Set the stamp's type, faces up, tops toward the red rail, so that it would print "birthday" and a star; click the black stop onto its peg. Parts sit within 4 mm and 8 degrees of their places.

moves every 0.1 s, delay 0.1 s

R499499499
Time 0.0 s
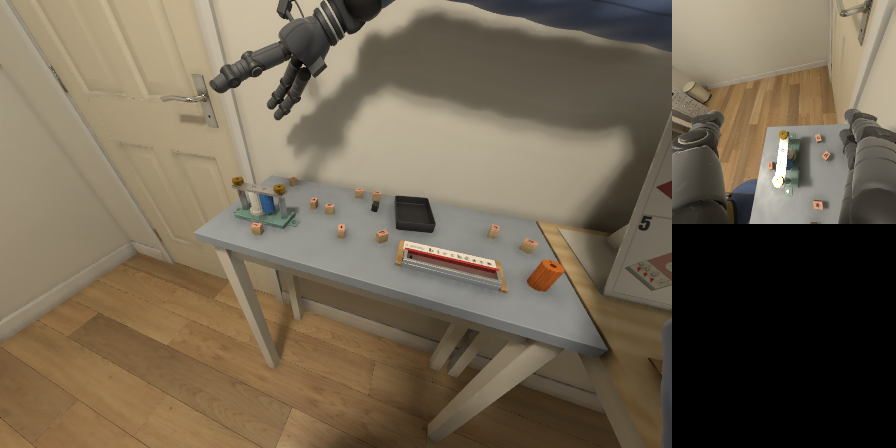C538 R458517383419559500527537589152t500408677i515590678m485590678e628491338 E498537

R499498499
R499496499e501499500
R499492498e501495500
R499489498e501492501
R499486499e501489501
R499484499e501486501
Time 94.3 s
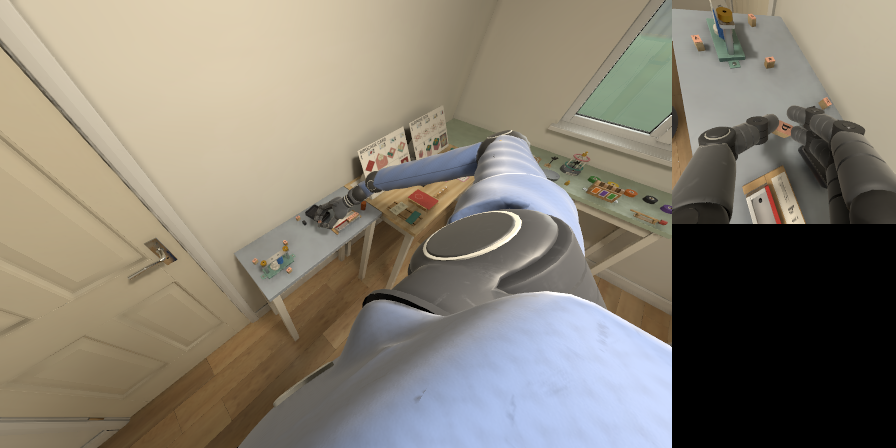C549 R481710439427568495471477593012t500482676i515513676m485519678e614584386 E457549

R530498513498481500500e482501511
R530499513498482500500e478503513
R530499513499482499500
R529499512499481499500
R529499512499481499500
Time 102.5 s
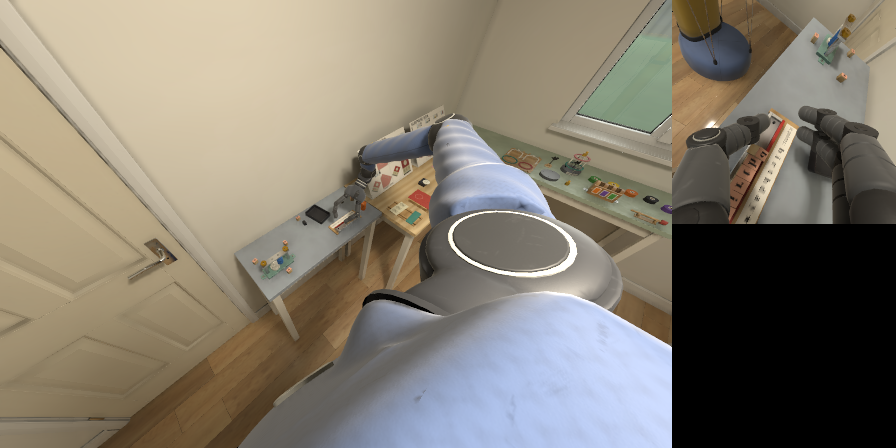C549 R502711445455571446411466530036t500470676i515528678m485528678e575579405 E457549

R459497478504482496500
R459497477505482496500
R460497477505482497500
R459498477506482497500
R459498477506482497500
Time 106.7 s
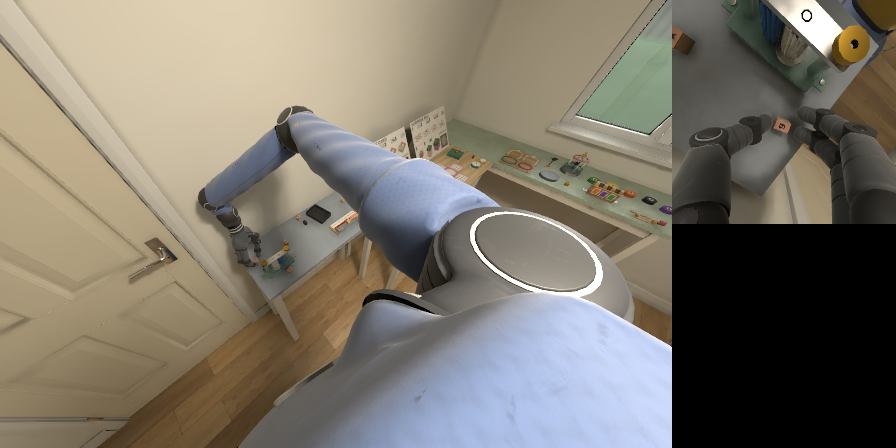C549 R405723393519597484478489403030t500474676i515526677m485525678e476572397 E457549

R501502499t500503499i500498500m500498500
Rt500501500m500499500
R500499498i500499500
Rt500503500i500498500m500497500
Rt500506501i500494501m500496501
Rt500504501i500490501
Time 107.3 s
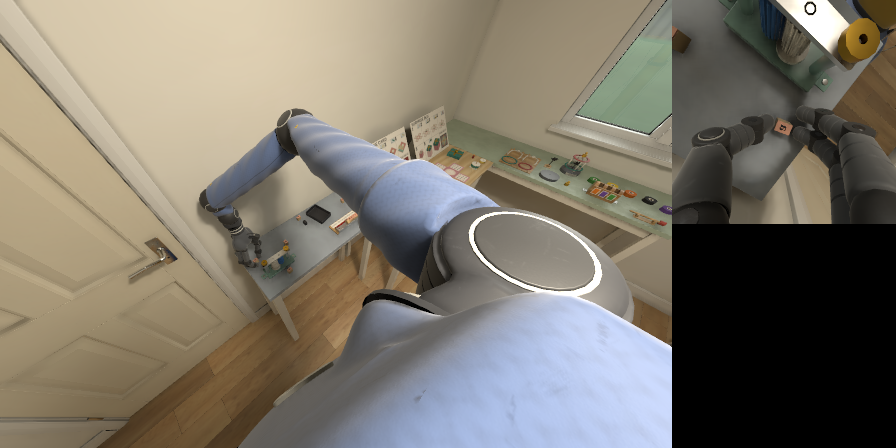C549 R405725393519597484477489403023t500478676i515523678m485522678e475574396 E457549

Rt500504500m500495500
Rt500504500m500494500
Rt500503499i500500499m500497499
Rt500506498i500499498m500496498
Rt500505498
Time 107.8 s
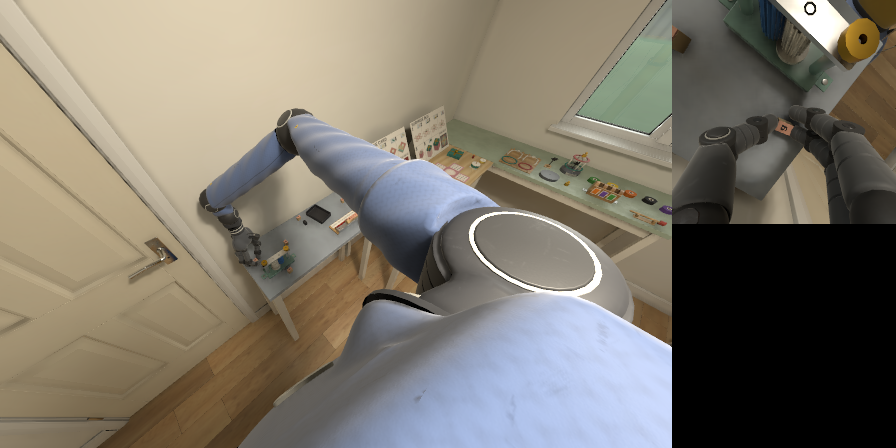C549 R405725393519597484477489403014t500481677i515516677m485519679e476574396 E457549

Rt500506498i500498499m500494498
hold
Rm500493498
Rt500504499
hold
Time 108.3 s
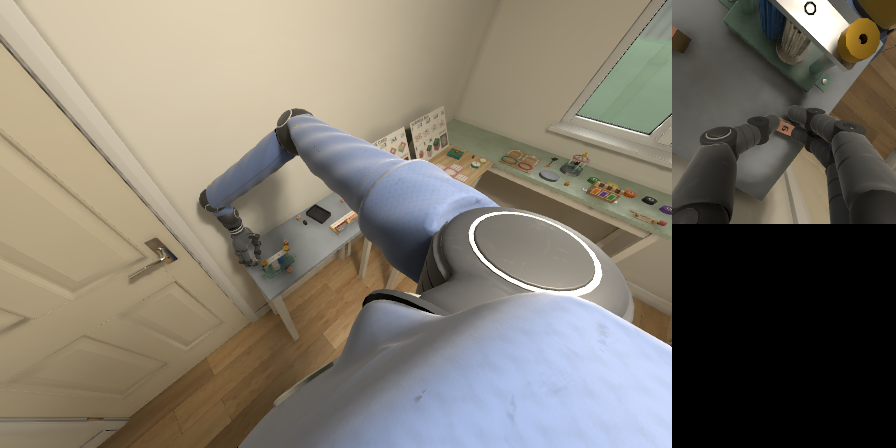C549 R405725393519597484477489403012t500483676i515514676m485520678e476574396 E457549

R501493499
R503484500500501500500
R510475505501505500500e513485509
R520469510501510500500e525480515
R529470515500514499500
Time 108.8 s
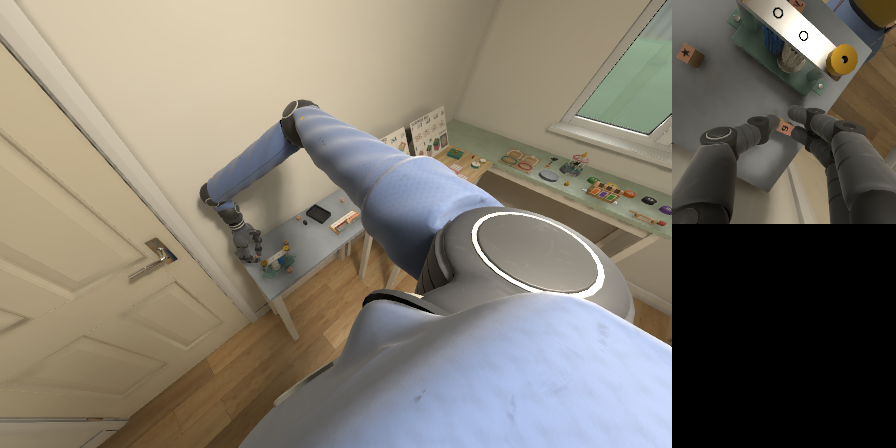C549 R409717395518597484472490405012t500483676i515514676m485520678e480570399 E457549

R535477518500516499500
R537486518501518499500
R537493518501518499500
R537497518500517498500
R537498519500518498500e538502508
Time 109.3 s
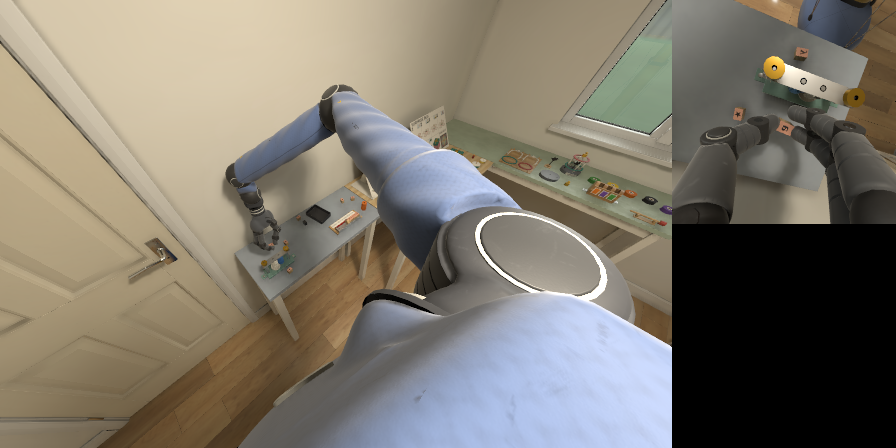C549 R430709406513597480441492420012t500483676i515514676m485520678e508564409 E457549

R537499519500518499500e540502507
R538498519500517499500e540503506
R538498518500517498500e538505504
R537498518501518498500e537505503
R537498518501518499500e539504502
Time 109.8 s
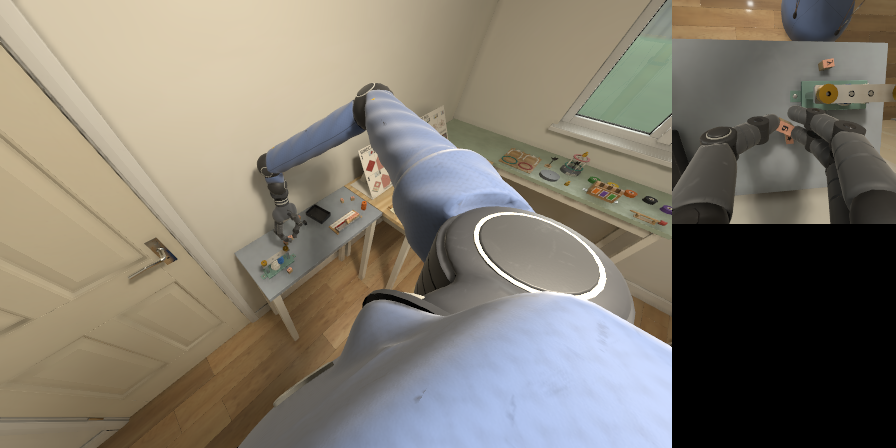C549 R450709417508597477417494445012t500483676i515514676m485520678e531565412 E457549

R537498519500518499500e538501500
R538499518500518499500
R537499518500517499500
R537499518500517498500
R537498518500518498500
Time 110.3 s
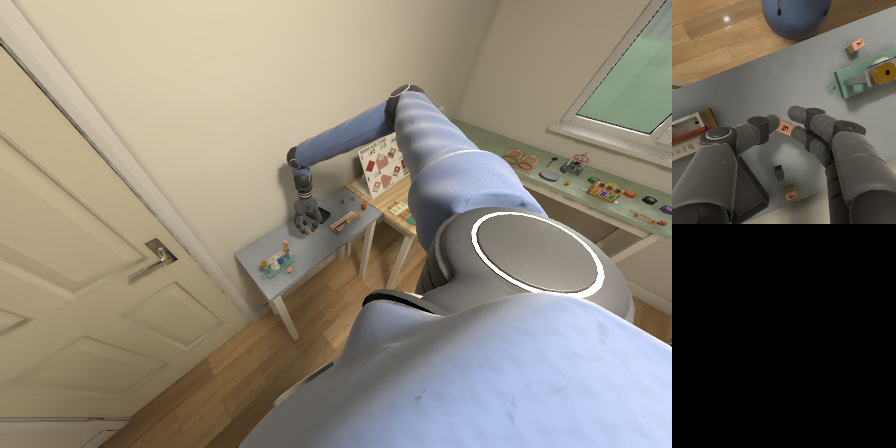C549 R470709428502597475403496476012t500483676i515514676m485520678e553566411 E457549

R538498519500518499500e533502496
R537498519500517499500e530500495
R537498519500517499500e529501494
R537498518500518499500
R537498518500518499500
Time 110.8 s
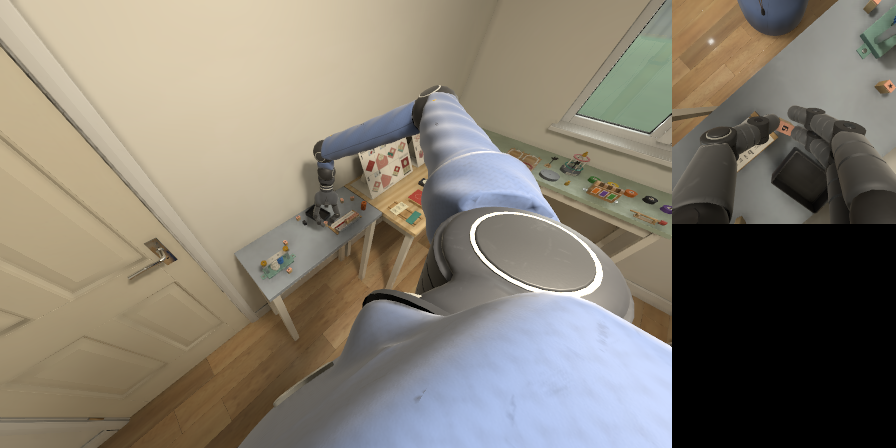C549 R489709438496597475400497507012t500483676i515514676m485520678e568565409 E457549

R537499518500518498500
R535502517500517498500
R530505514500514499500
R523509510500510500500
R514511506500507500500e501507499
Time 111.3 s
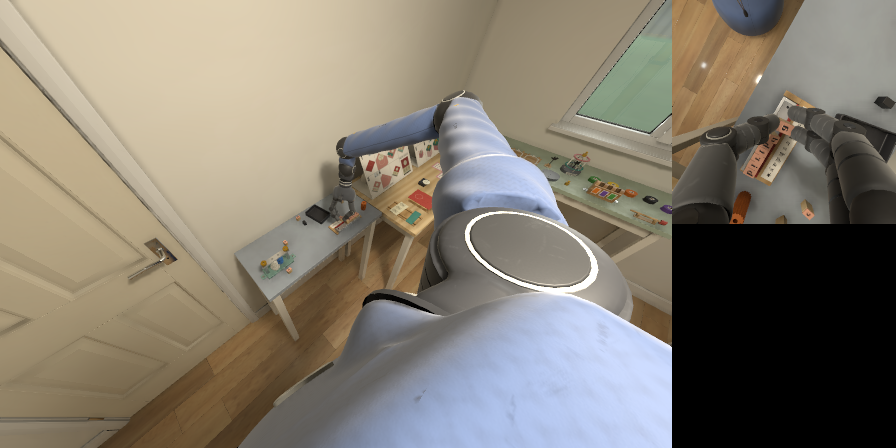C549 R508711447490597476407500537012t500483676i515514676m485520678e582567405 E457549

R506508502e495504501
R502503500
hold
R500498498501500500500
hold
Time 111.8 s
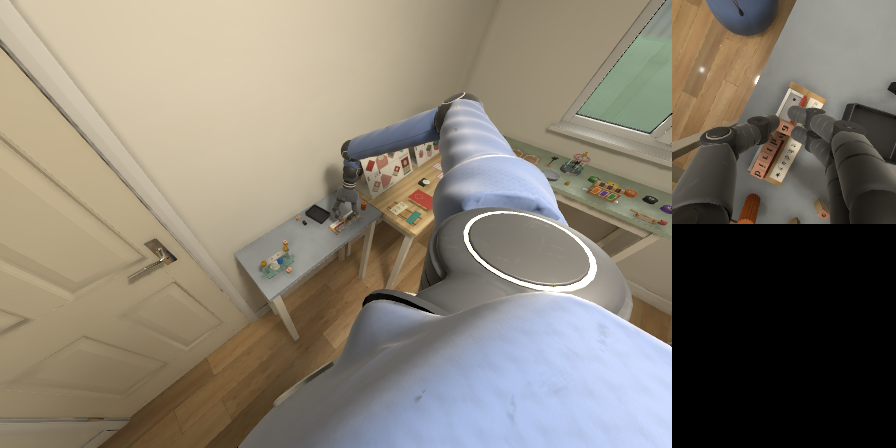C549 R510715449489597477409500541012t500483676i515514676m485520678e584568404 E457549

hold
R501504499500501501500
R502509499500502502500
R502510498
R501507498
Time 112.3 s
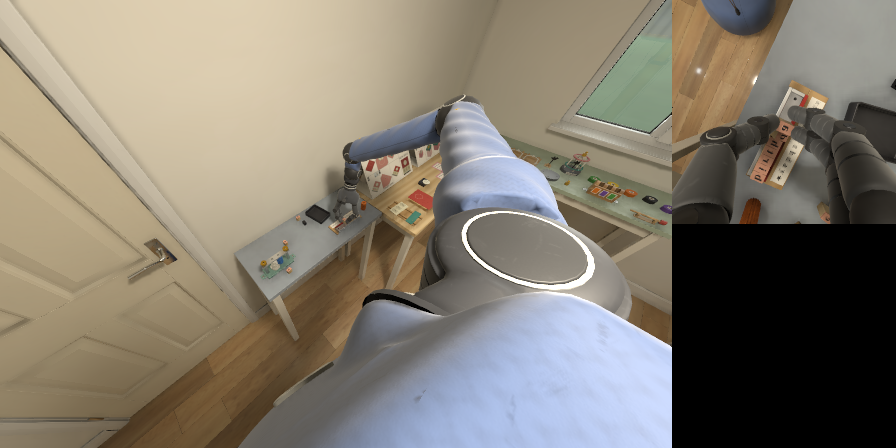C549 R511718449487596477409498542012t500483676i515514676m485520678e584570404 E457549

R500504498
R499502499
R499500500
R499500500
R501501498503500503500
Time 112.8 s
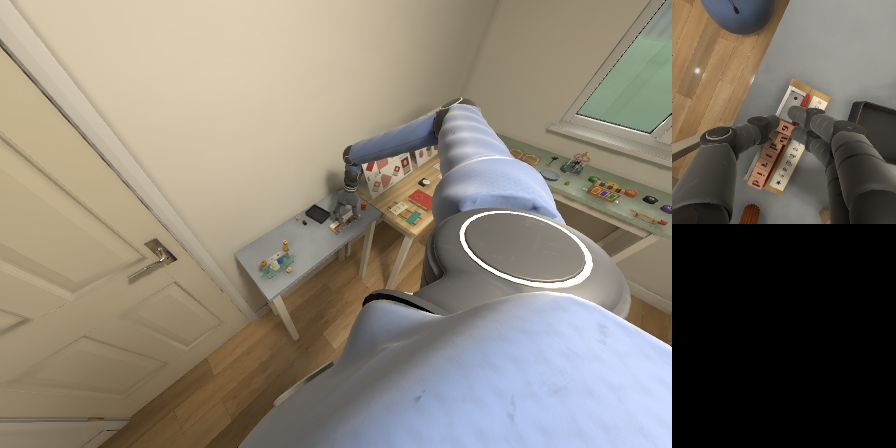C549 R510720449487596477409498542012t500483676i515514676m485520678e583571404 E457549

R502501497505500505500
R504501497506501506500
R503501497506501505500
R503501498504500504500
R502500499502500503500
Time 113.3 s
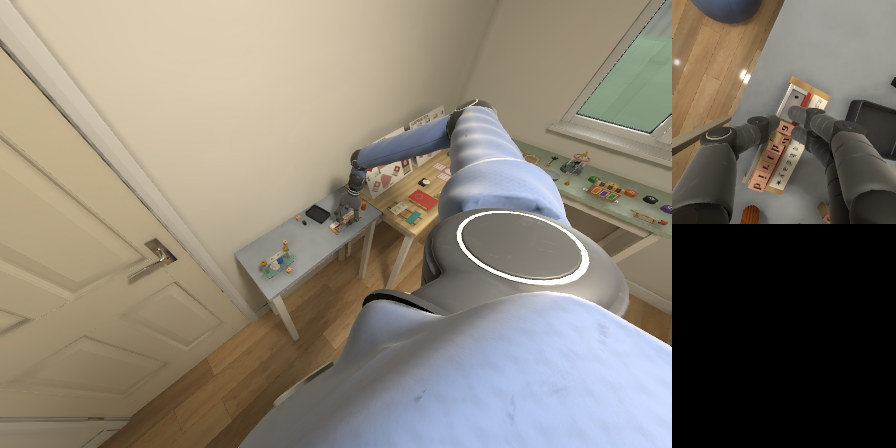C549 R511722449479597486410486542012t500483677i515514676m485520678e593571400 E457549

R501499499501500501500
hold
Rt500503499m500494499
Rt500502500i500501501m500495499
Rm500496499
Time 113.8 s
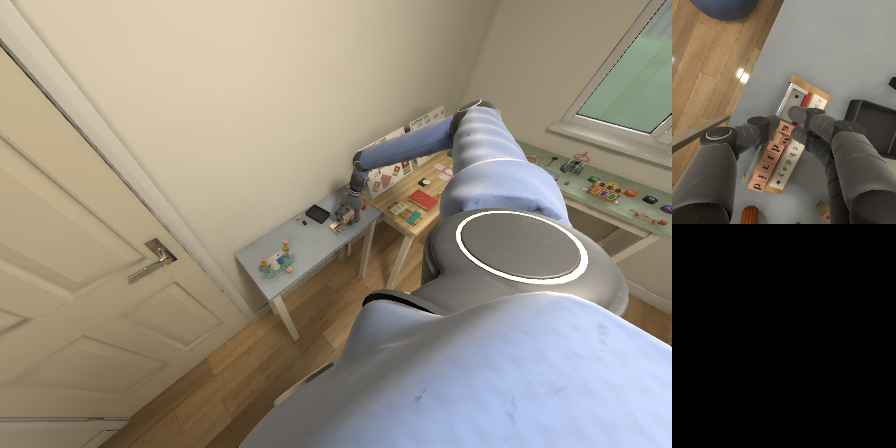C549 R512722449478597487410485542012t500483677i515514676m485520679e594571400 E457549

Rt500501500i500500501m500498499
Rt500499499i500500499m500500499
Rt500498499i500501499m500502499
Rt500496499i500503499m500503499
Rt500495500i500505500m500504500
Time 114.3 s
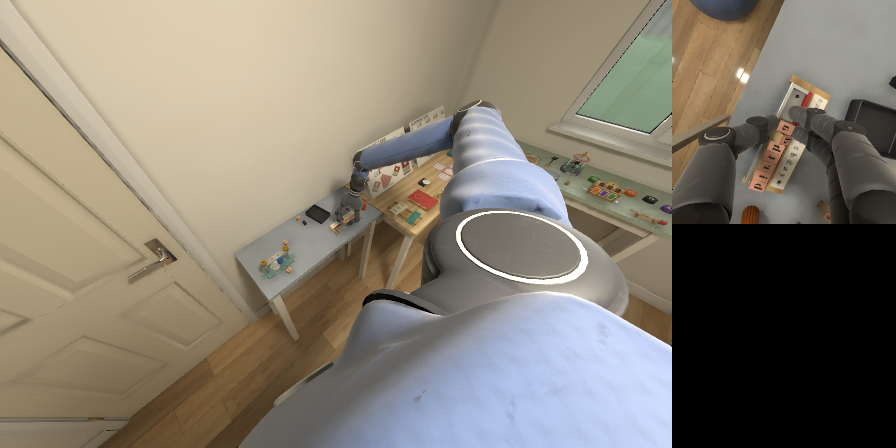C549 R512722449478597487410485542015t500481676i515515676m485522678e594571400 E457549

Rt500493500i500507501m500504500
Ri500506501m500502500
R500496498t500497500i500505501m500499500
R499488497500501500500i500503501
R496479494500503501500
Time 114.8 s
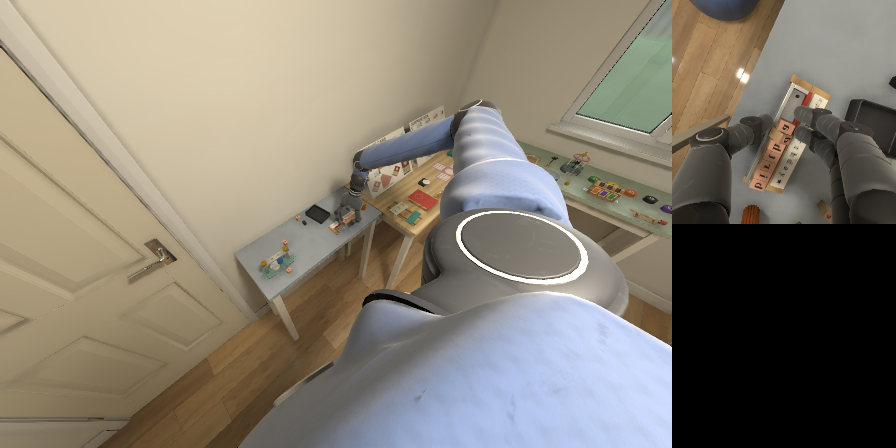C549 R512720448478597487411485542027t500474676i515523677m485525678e595570399 E457549

R488470486498507502500
R480466478497512503500e513489495
R476469473496515504500
R473476471496516505500
R473487470496517505500
